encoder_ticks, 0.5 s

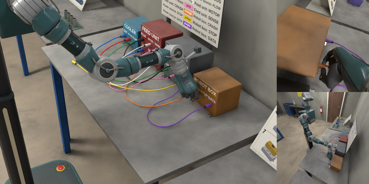R joints 35 18 -12 58 -3 -79 108, 657 -332 40, 35 21 -91, -10 -96 -26, 1, tips 14 35 106, 19 57 108, 6 46 62, -10 44 56, -22 42 51. Torso joints 808. Base. Camera -194 -1412 989, 39 73 -57, 88 -47 0
2450,2249,1907,2706,2010,1153,3273,1,14,35,106,19,57,108,6,46,62,-10,44,56,-22,42,51,808,0,0,2048

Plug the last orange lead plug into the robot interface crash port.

2477,2238,1905,2665,1998,1161,3291,0,20,59,90,24,34,90,6,45,62,-10,44,55,-22,42,51,808,0,0,2048
